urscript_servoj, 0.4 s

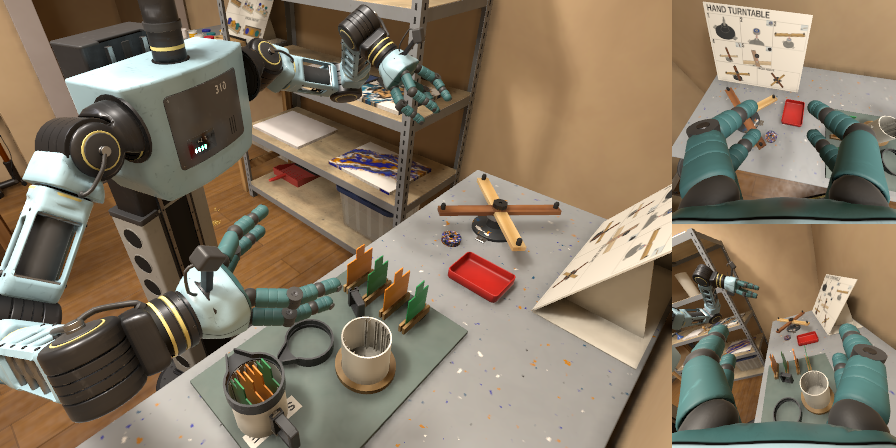R joints 9 51 17 102 -50 77 -132, 467 -275 334, 32 95 -7, 90 -33 -28, 112, tips 19 -66 131, 19 66 131, -19 66 131, -19 -66 131. L joints 41 58 -14 137 54 -88 131, 498 231 346, 81 -15 -57, -17 -99 2, 51, tips 19 32 131, 19 -35 131, -19 -35 131, -19 35 131. Torso joints 689. Base. Camera 683 -577 663, -36 71 -60, 90 44 -2
servoj([0.1546, 0.8840, 0.2986, 1.7775, -0.8769, 1.3489, -2.3118]) # right
rq_move(0) # right
set_thumb([0.019, -0.066, 0.131]) # right
set_index([0.019, 0.066, 0.131]) # right
set_middle([-0.019, 0.066, 0.131]) # right
set_ring([-0.019, -0.066, 0.131]) # right
servoj([0.7114, 1.0174, -0.2406, 2.3912, 0.9473, -1.5422, 2.2870]) # left
rq_move(138) # left
set_thumb([0.019, 0.032, 0.131]) # left
set_index([0.019, -0.035, 0.131]) # left
set_middle([-0.019, -0.035, 0.131]) # left
set_ring([-0.019, 0.035, 0.131]) # left
set_torso([0.689])
set_base([0.000, 0.000, 0.0000])

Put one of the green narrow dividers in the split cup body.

servoj([0.1525, 0.8875, 0.3089, 1.7650, -0.8680, 1.3669, -2.3168]) # right
servoj([0.7892, 0.7583, -0.6296, 2.3739, 0.6326, -1.5930, 2.3856]) # left
rq_move(178) # left
set_thumb([0.019, 0.025, 0.130]) # left
set_index([0.019, -0.026, 0.132]) # left
set_middle([-0.019, -0.026, 0.132]) # left
set_ring([-0.019, 0.026, 0.132]) # left
set_base([0.000, 0.000, 0.0002])
